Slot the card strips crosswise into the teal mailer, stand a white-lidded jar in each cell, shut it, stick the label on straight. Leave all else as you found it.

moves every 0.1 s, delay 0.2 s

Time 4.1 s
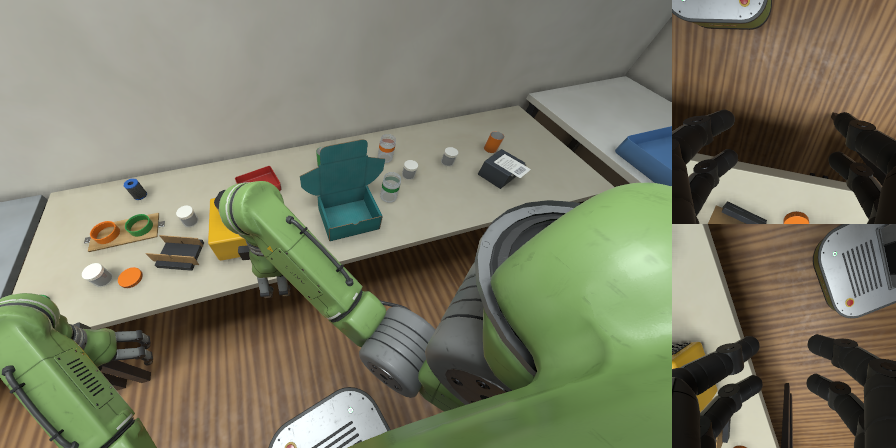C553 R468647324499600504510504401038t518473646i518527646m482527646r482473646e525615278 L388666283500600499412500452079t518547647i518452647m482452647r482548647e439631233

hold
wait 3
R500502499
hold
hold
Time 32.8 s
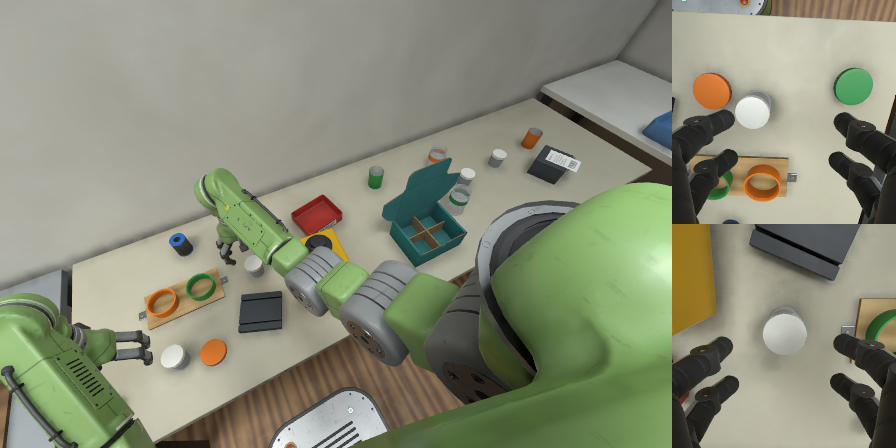C553 R437679361500600500412500452078t519453646i518547647m482547647r482453647e493620309 L388665283500600500412500452079t518547647i518452647m482452647r482548647e439631232

R500527500t500505500i500495500m500495500r500505500
R501527499t500505500i500495500m500495500r500505500
R501523499i500495500m500495500r500505500
R501520499t500505500i500495500m500495500r500505500
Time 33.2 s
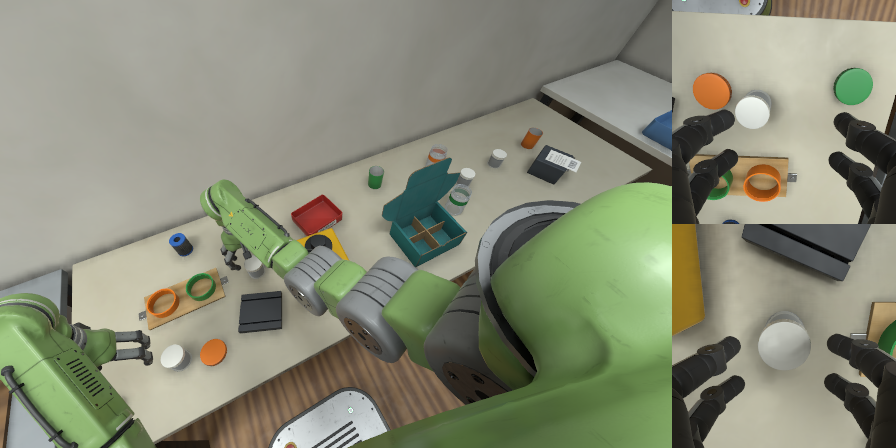C553 R437690360501600500412500452064t519460646i518541647m482541647r482459647e493620309 L388665283500600500412500452079t518547647i518452647m482452647r482548647e439631232

R500516499t500505500i500495500m500495500r500505500
R500510499t500505500i500495500m500495500r500505500
R501503500t500505500i500495500m500495500r500505500
Rt500505500i500495500m500495500r500505500
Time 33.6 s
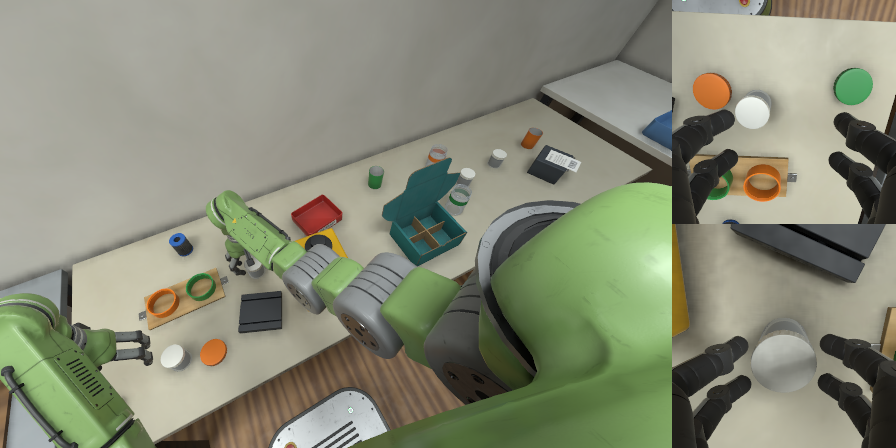C553 R437697360501600500412500452053t519466646i518535647m482535647r482464647e492619310 L388665283500600500412500452079t518547647i518452647m482452647r482548647e439631232

Rt500505500i500495500m500495500r500505500
Rt500505500i500495500m500495500r500505500
R500499499t500505500i500495500m500495500r500505500
R500490499t500499500i500499500m500499500r500505500
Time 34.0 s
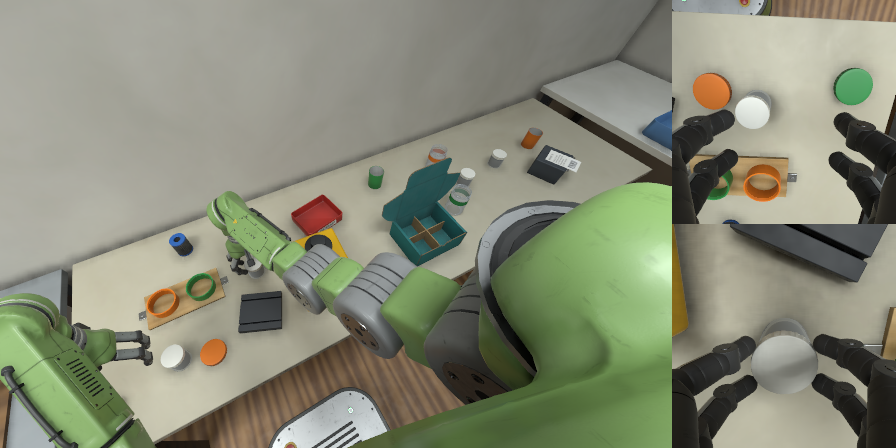C553 R437697361500600500412500452043t519471647i518530647m482530647r482470647e492620309 L388665283500600500412500452079t518547647i518452647m482452647r482548647e439631232

R501478500t500499500r500505500
R503461501t500504499i500495499m500495499r500504499
R506449503t500509498i500488497m500488497r500510497
R516446510t500513497i500482495m500482495r500516495
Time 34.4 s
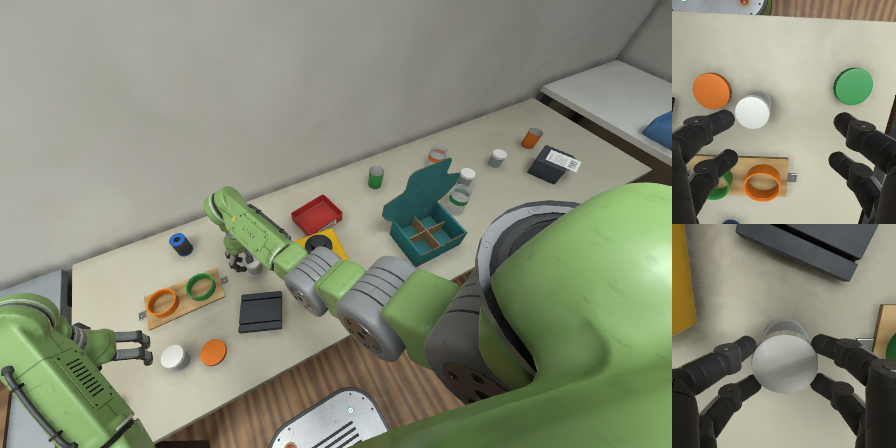C553 R437687361500600500412500452042t519471647i518530647m482530647r482473647e494621308 L388665283500600500412500452079t518547647i518452647m482452647r482548647e439631232

R528451517t500513497i500481495m500482495r500517495
R539460523i500482495r500517495
R546467526
R552473526
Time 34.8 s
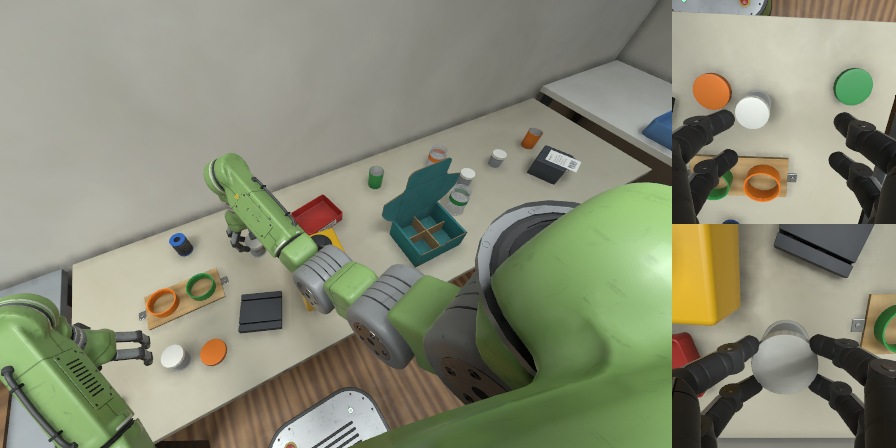C553 R447667367500600500412500452038t519474647i518528646m482528646r482474646e499621311 L388665283500600500412500452079t518547647i518452647m482452647r482548647e439631232

R555478523
R557482520
R559486517
R561490513
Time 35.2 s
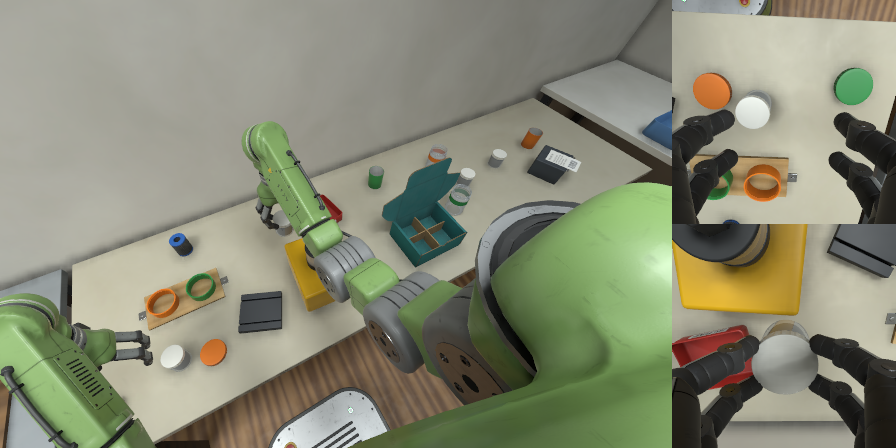C553 R470657377499600500412500452038t519474647i518528646m482528646r482474646e508620315 L388665283500600500412500452079t518547647i518452647m482452647r482548647e439631232

R563493508499501499500
R563499499
R563504491
R563509486500500499500
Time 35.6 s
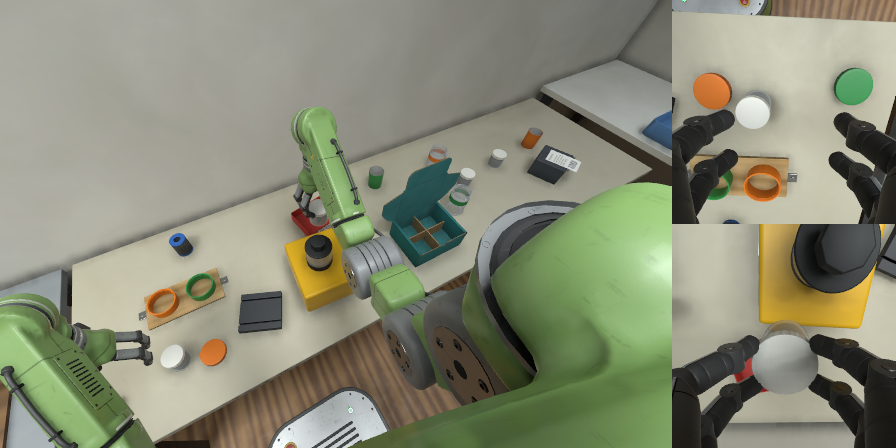C553 R495653381499600500412499453038t519474647i518528646m482528646r482474646e521619313 L388665282500600500412500452079t518547647i518452647m482452647r482548647e439631232

R561511484
R561515486
R561518491
R559522498
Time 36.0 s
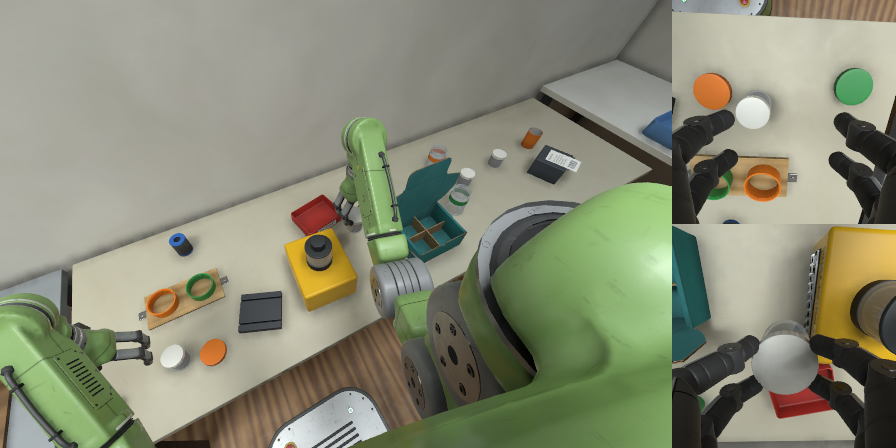C553 R521658375499600500412500453038t519474647i518528646m482528646r482474646e532623304 L388665283500600500412500452079t518547647i518452647m482452647r482548647e439631232

R557525505
R555524516
R552521525
R548517533
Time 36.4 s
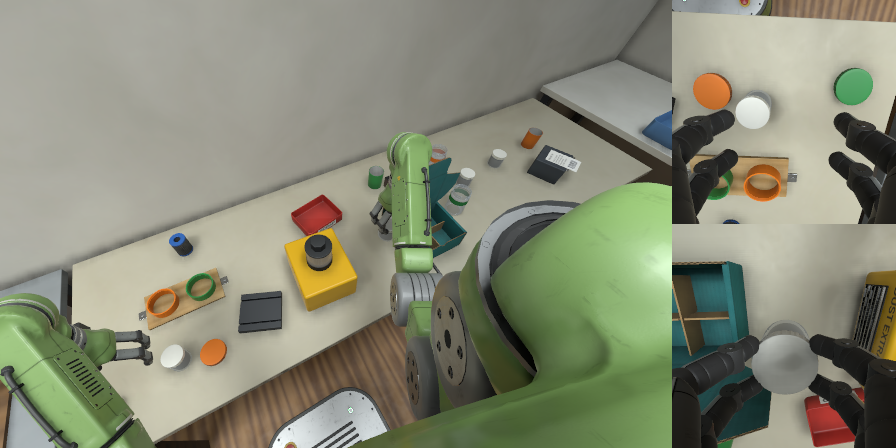C553 R545667378499600500412499453038t519474647i518528646m482528646r482474646e541628305 L388665283500600500412500452079t518547647i518452647m482452647r482548647e439631232

R542513536
R532509531
R522506521
R510503511
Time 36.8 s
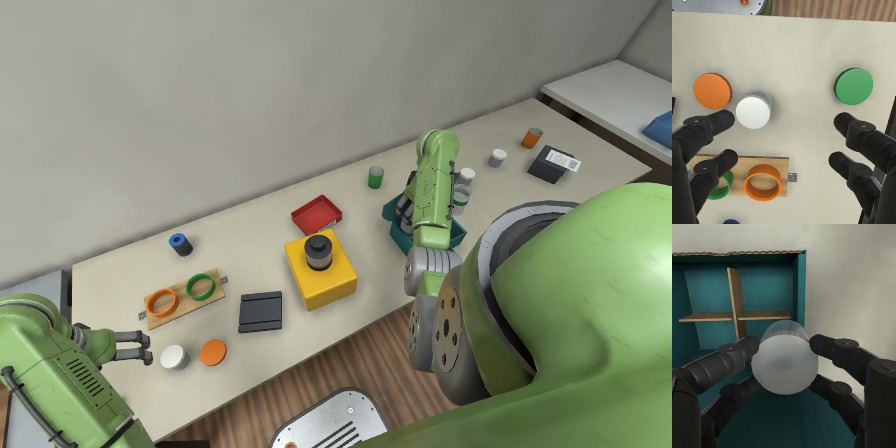C553 R563673391499600499412499453038t519474647i518528646m482528646r482474646e548624317 L388665282500600500412500452079t518547647i518452647m482452647r482548647e439631232

R503500503
hold
hold
hold
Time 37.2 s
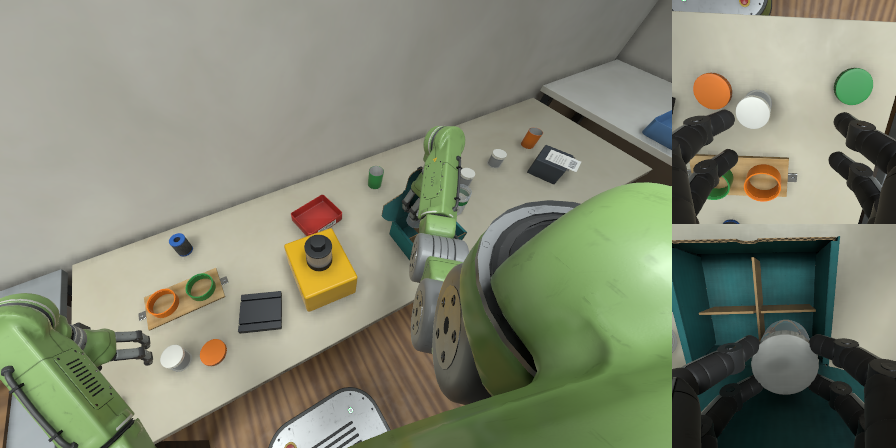C553 R566674394500600500412500453038t519474647i518528646m482528646r482474646e549623320 L388665283500600500412500452079t518547647i518452647m482452647r482548647e439631232

hold
R499500499
hold
R499500498
hold
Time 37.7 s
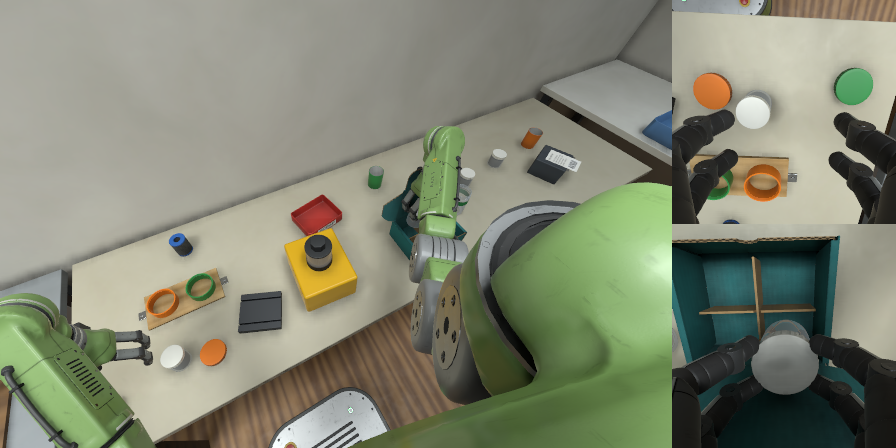C553 R565674394500600500412500453038t519474647i518528646m482528646r482474646e549623320 L388665283500600500412500452079t518547647i518452647m482452647r482548647e439631232

hold
hold
R500508501
R499517503
R498525504
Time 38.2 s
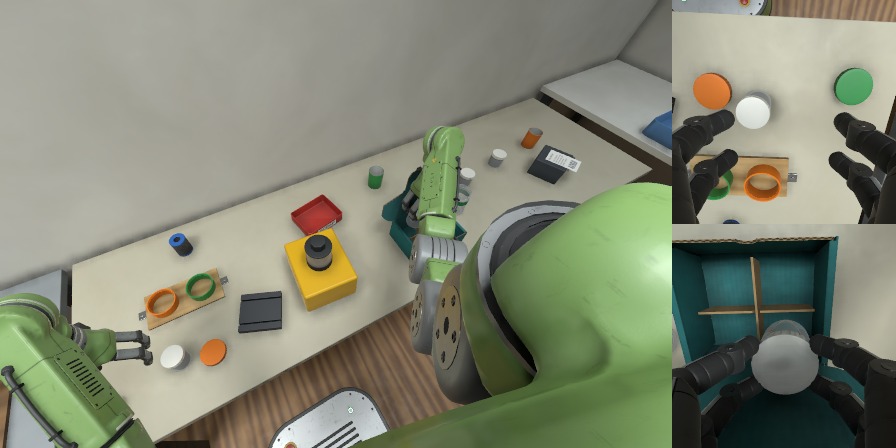C553 R565674394500600500412500453038t519474647i518528646m482528646r482474646e549623320 L388665283500600500412500452079t518547647i518452647m482452647r482548647e439631232

R499527504
R500528501
R501525500
R502520499
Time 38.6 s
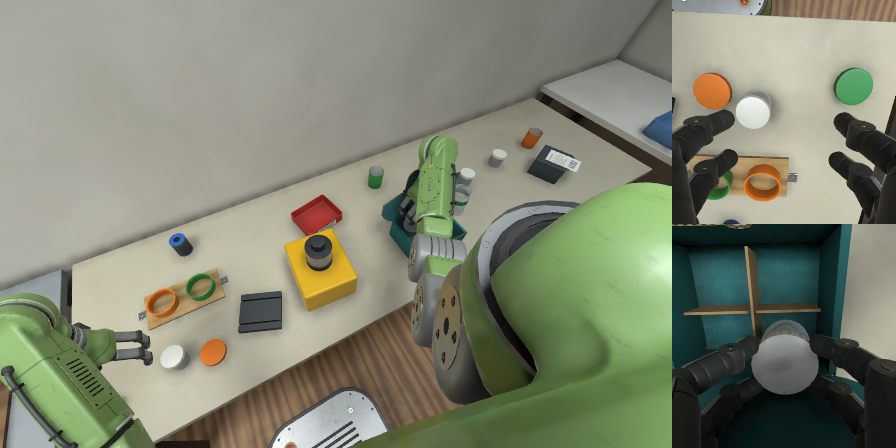C553 R565685396500600499412500453038t519474647i518528646m482528646r482474646e549624321 L388665283500600500412500452079t518547647i518452647m482452647r482548647e439631232

R502515500
R502514499
R501511500
R501507499
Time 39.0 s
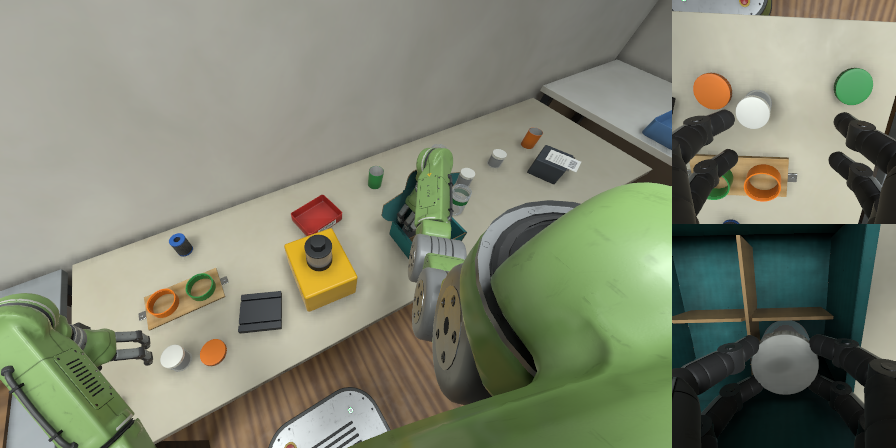C553 R565693396500600500412500453038t519474647i518528646m482528646r482474646e549624321 L388665283500600500412500452079t518547647i518452647m482452647r482548647e439631232

hold
hold
hold
Rt499509497i501487497m501487497r501512497 L505507504
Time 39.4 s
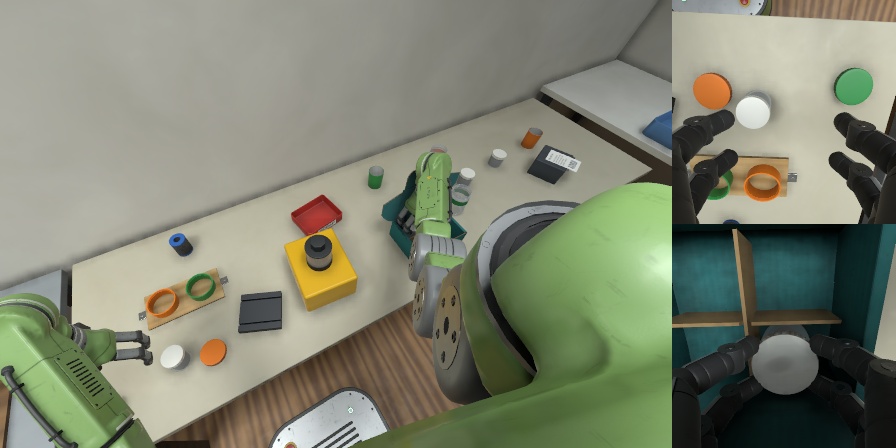C553 R566695396500600500412500453038t519474647i518528646m482528646r482474646e550625321 L388665283500600500412500452079t518547647i518452647m482452647r482548647e439631232

Rt500503499i500495499m500496499r500504499 L509514510e503505501
R500502499t500499500i500501500m500501500r500499500 L514522517e504505502
Rt500499500i500501500m500501500r500499500 L517526522
Rt500498500i500502500m500501500r500498500 L516524519
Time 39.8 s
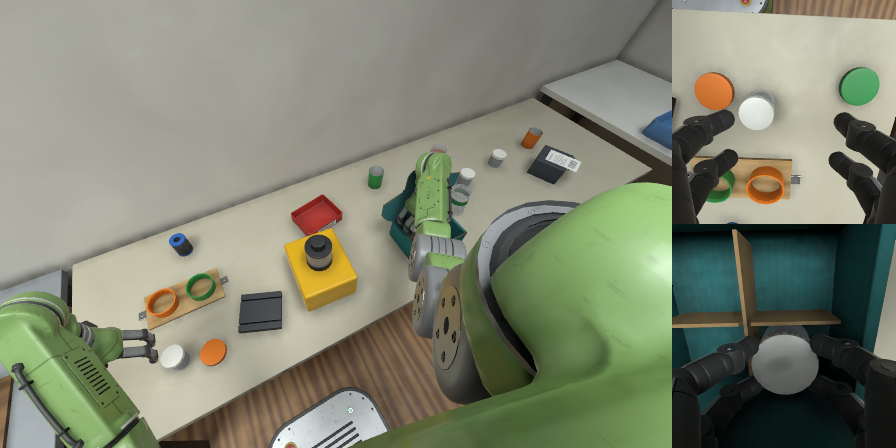C553 R566696396500600500412500453039t519473646i518528647m482528646r482473647e550625321 L390669286500600499412500452079t518547647i518452647m482452647r482548647e440632233

R500500499t500497500i500502500m500502500r500498500 L512517514
R500493499t500496500i500504500m500504500r500496500 L506509507
R500482498t500496501 L502503501
R499468495t500497500i500501500
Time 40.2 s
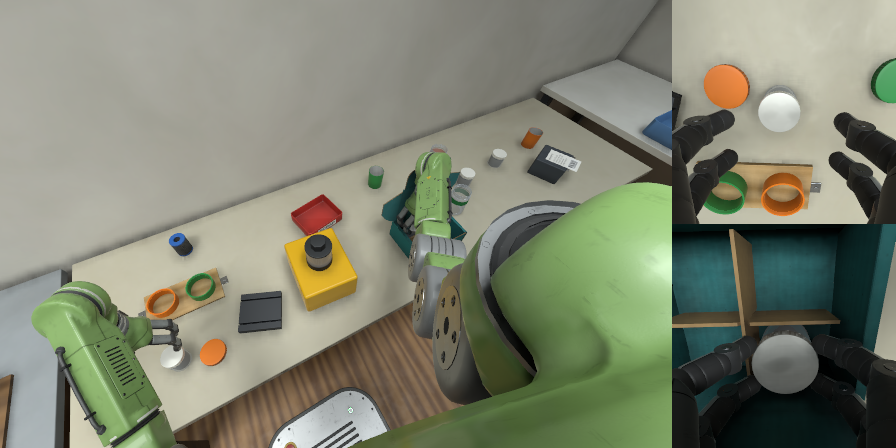C553 R566695396500600500412500453044t519470646i518531647m482531647r482471647e549625321 L396678293500600499412500452079t518547647i518452647m482452647r482548647e441636234

R496459489t500499500m500499500r500498500
R489461476m500499500
R482468463
R478474454
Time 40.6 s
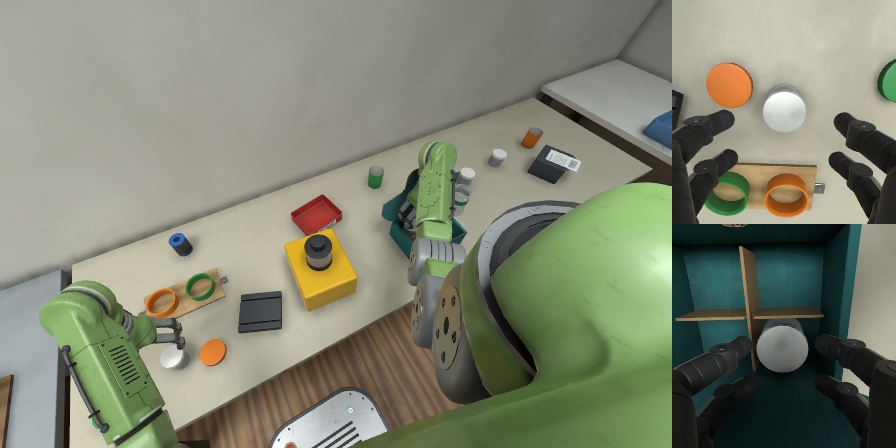C553 R564681393500600501412501453049t519467647i518533647m482533647r482468647e548626316 L396678293500600500412500452079t518547647i518452647m482452647r482548647e441636234

R478477453
R479480454
R480483458
R484487467 L500501500
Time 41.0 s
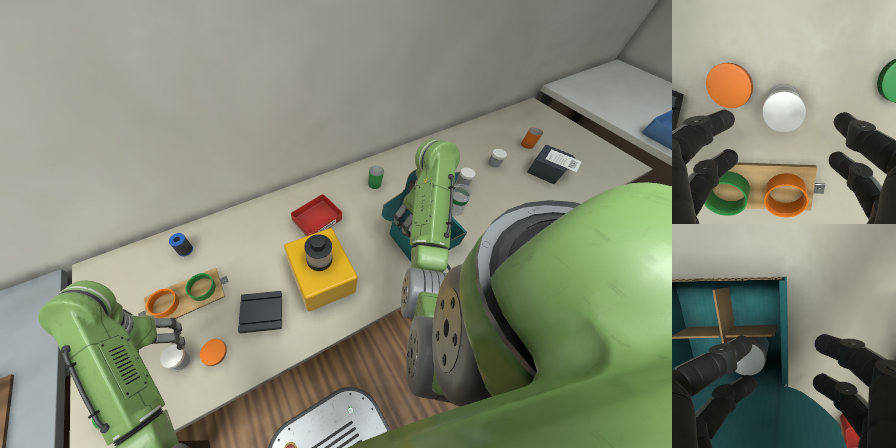C553 R556670375500600501412501453049t519467647i518533647m482533647r482468647e543631299 L397678293500600500412500452079t518547647i518452647m482452647r482548647e441636234

R489491477
R495496488e497485487 Le500501500
R499500496499499500500
hold
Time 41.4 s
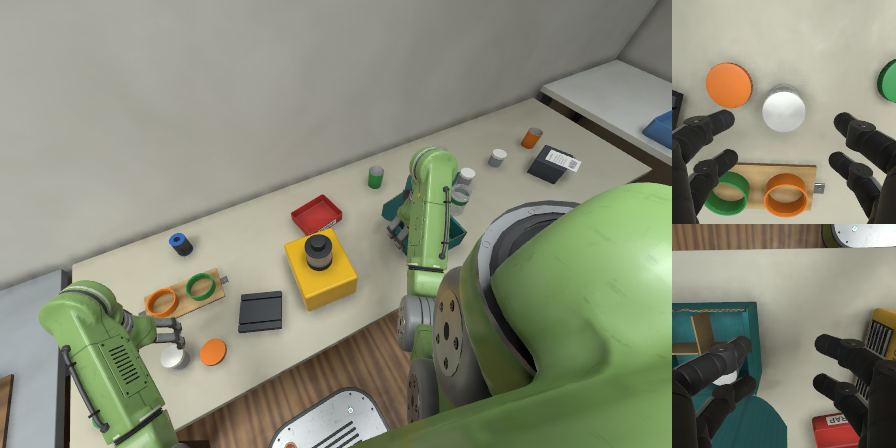C553 R550664362500600501412501453049t519467647i518533647m482533647r482468647e541628290 L396678293500600500412500452079t518547647i518452647m482452647r482548647e441636234

hold
L501508499t500497500i500503500m500503500r500497500
L500517499t500495500i500505500m500505500r500495500
L500524499
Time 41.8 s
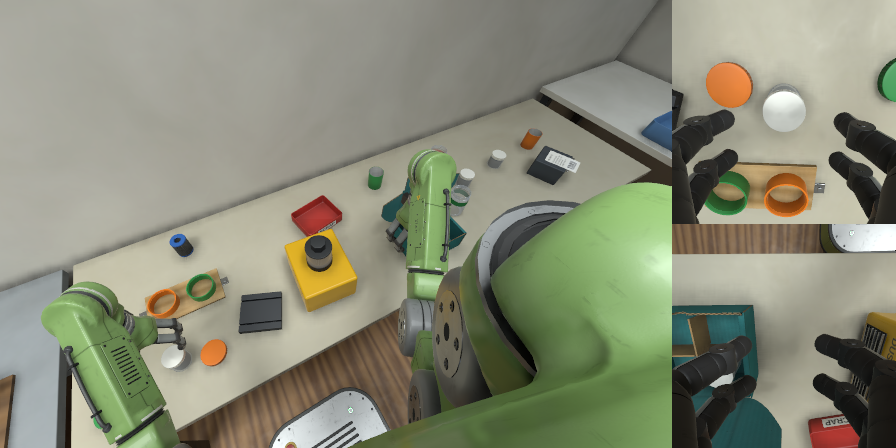C553 R550665362500600500412500452049t519467647i518533647m482533647r482468647e541627289 L396679293500600500412500452079t518547647i518452647m482452647r482548647e441637234

L500528499i500505500m500505500r500495500
L500528500t500496500i500505500m500505500r500495500
L501524499t500496500i500505500m500505500r500495500
R500501499 L501520499t500496500i500505500m500505500r500495500
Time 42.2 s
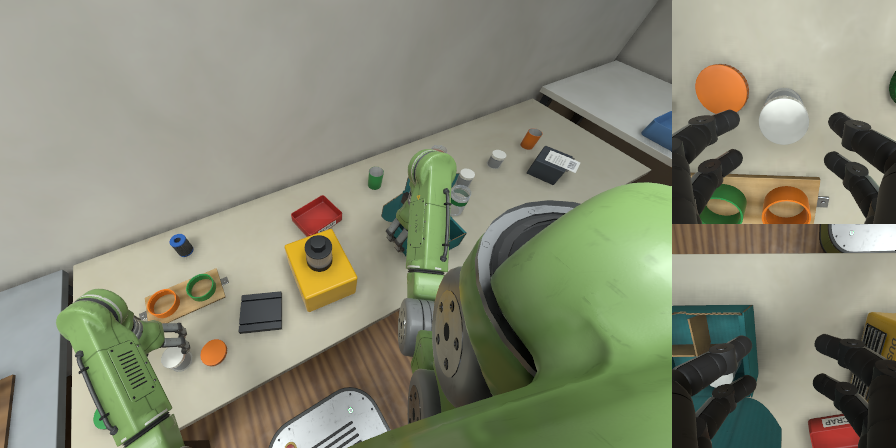C553 R550665362500600500412500452049t519467647i518533647m482533647r482468647e541627290 L396690293500600499412500452069t518543647i518458647m482458647r482542647e442640233

L500517499t500495500i500505500m500505500r500495500
L500510499t500495500i500505500m500505500r500495500
Lt500495500i500505500m500505500r500495500
Lt500494500i500505500m500505500r500495500
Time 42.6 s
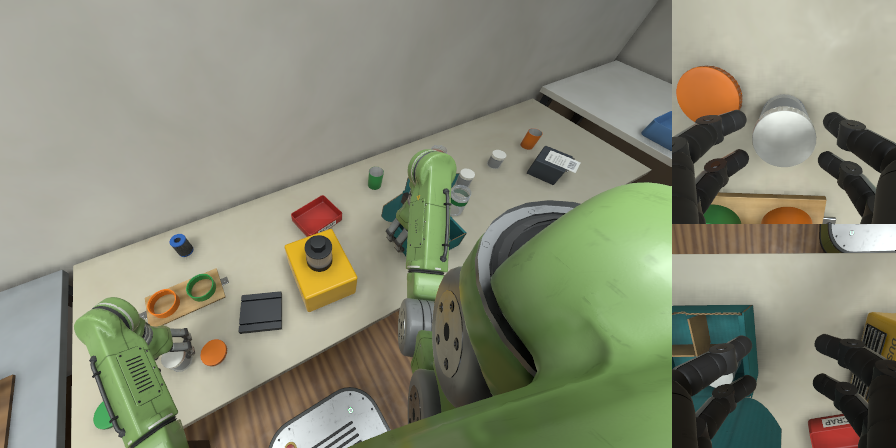C553 R550665362500600500412500452049t519467647i518533647m482533647r482468647e541628289 L396697293500600499412500452058t518537647i518463647m482463647r482537647e442641232

Lt500494500i500505500m500505500r500495500
Lt500494500i500505500m500505500r500495500
L500499500t500494500i500505500m500505500r500495500
L500490500t500494500i500505500m500505500r500495500
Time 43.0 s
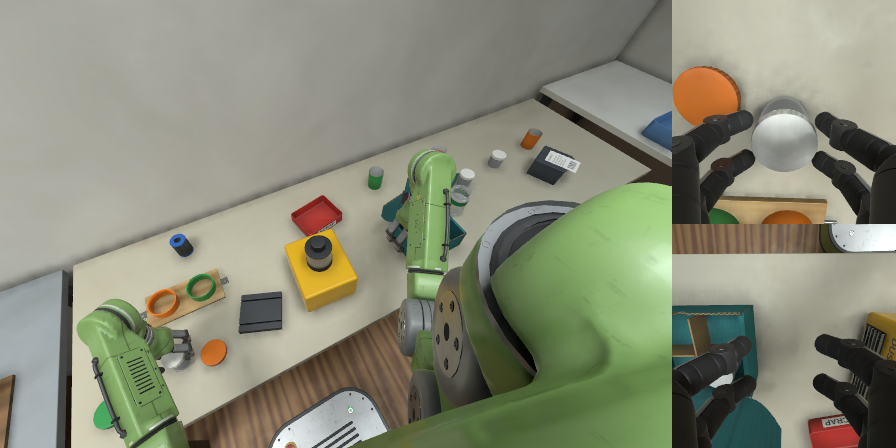C553 R550665362500600500412500452049t519467647i518533647m482533647r482468647e541628289 L397698293500600500412500452045t518530647i518469647m482469647r482531647e442642232

L500477499t500499500i500505500m500501500r500500499
L501459499t500496499i500504499m500505499r500496499
L506447498t500492497i500510497m500512497r500489497
L519445496t500487496i500516495m500518495r500482496
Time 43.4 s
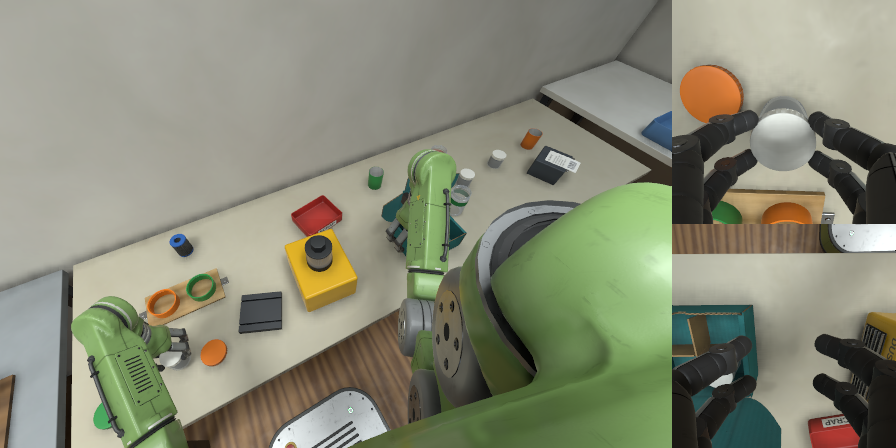C553 R550665362500600500412500452049t519467647i518533647m482533647r482468647e541628289 L397691293500600500412500452039t518527648i518472647m482470647r482530647e442640233

L533452492500500500500t500486496i500517495m500518495r500482495
L545462489m500518495
L550473488t500488496
L542483489499501499500
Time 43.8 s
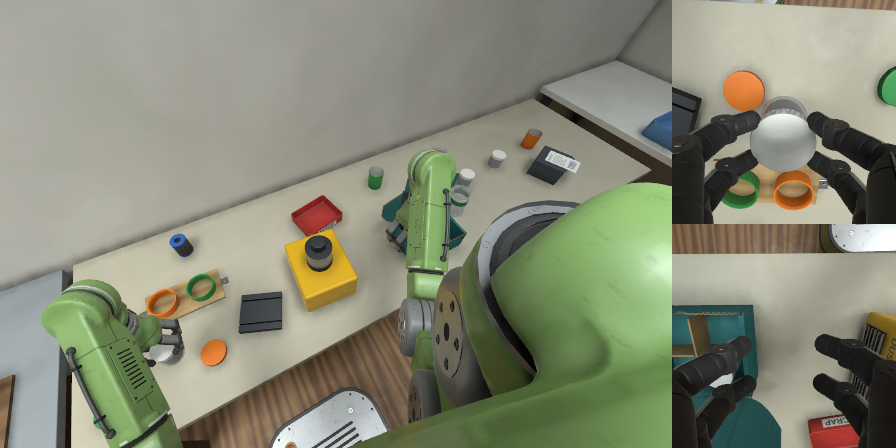C553 R550665362500600500412500452049t519467647i518533647m482533647r482468647e541627289 L406669291499600501412500452036t519525647i518473646m482471647r482527646e446633228

L530490492
L516496496
hold
hold
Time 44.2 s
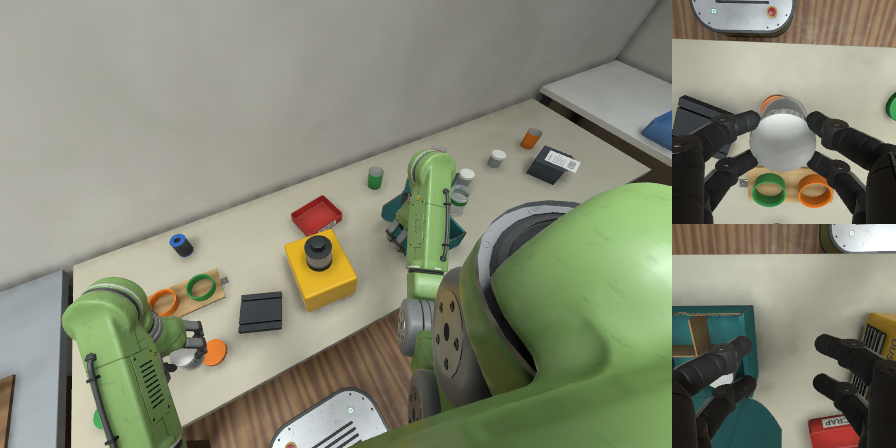C553 R550665362500600500412500452049t519467647i518533647m482533647r482468647e540628290 L422662287499600500412499453036t519525646i518473646m482471647r482527646e451627222

hold
hold
B500497500
B500493500
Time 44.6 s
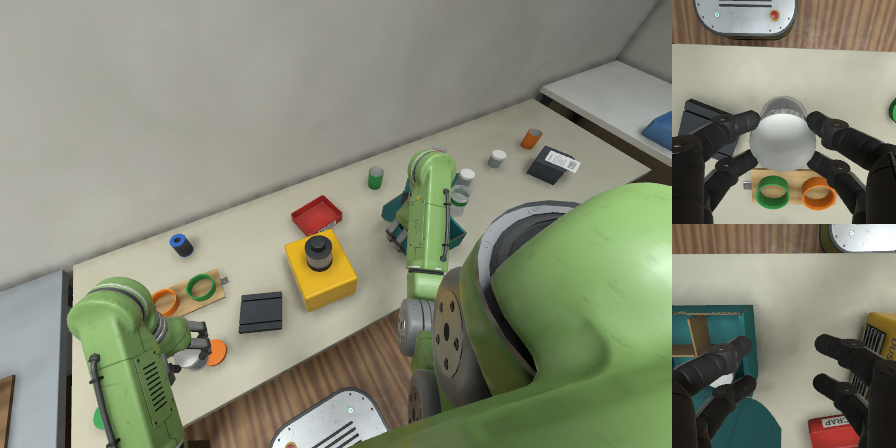C553 R550665362500600500412500452049t519467647i518533647m482533647r482468647e541628289 L422662287500600500412500453036t519525646i518473646m482471647r482527646e451627221

B500488500
B500483500
L502500500 B500477500
B499472500
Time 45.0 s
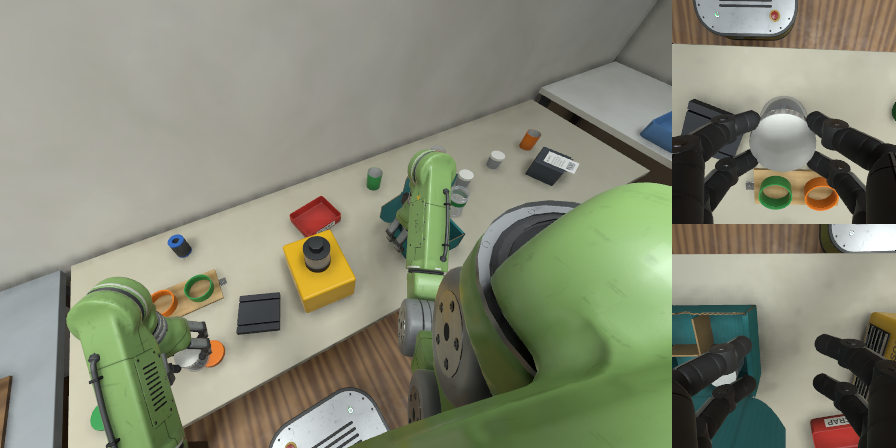C553 R550665362501600500412500452049t519467647i518533647m482533647r482468647e542628290 L423662287500600500412500453036t519525646i518473646m482471647r482527646e452627222

B499468501
B499464501
B500459500
B500455500
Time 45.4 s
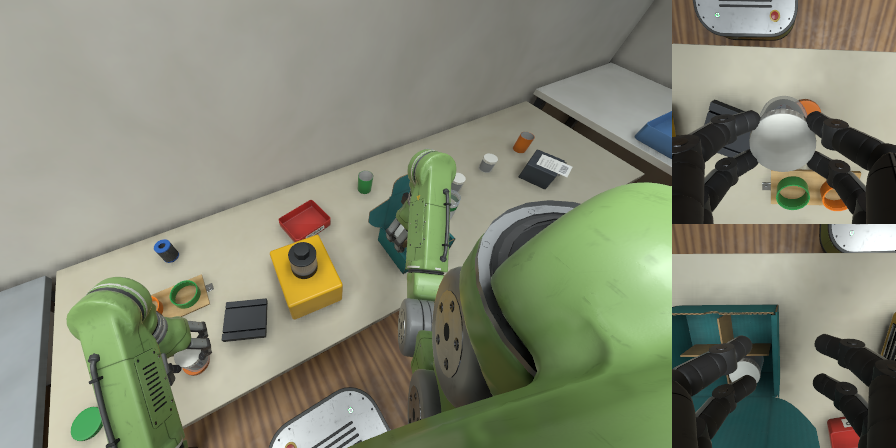C553 R550665362500600500412500452049t519467647i518533647m482533647r482468647e543628291 L423662287500600500412500453036t519525646i518473646m482471647r482527646e453627223

B499451501
B499448501
B499445500
B499443500
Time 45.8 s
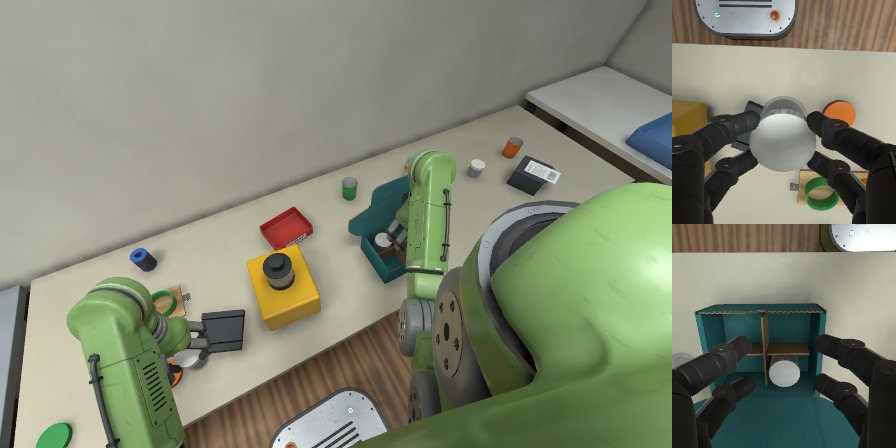C553 R550665362500600500412500452049t519467647i518533647m482533647r482468647e544627291 L423662287500600500412500453036t519525646i518473646m482471647r482527646e454627223

B499440501
B499437501
Li501517495m501519494 B499435501
B499434500
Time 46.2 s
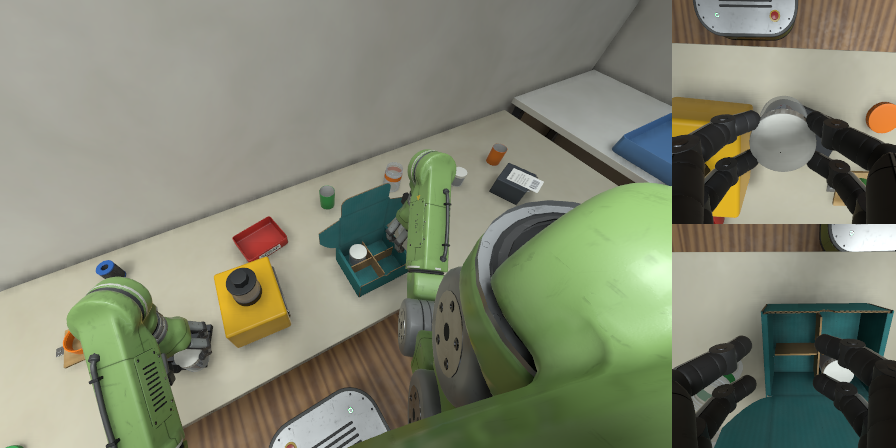C553 R550665362500600500412500452049t519467647i518533647m482533647r482468647e544628291 L423662287500600500412500453036t519525646i518473646m482471647r482527646e454627223

B499434500
Li501516495m501518495r501483496 B499433501
B499432501
B499432501
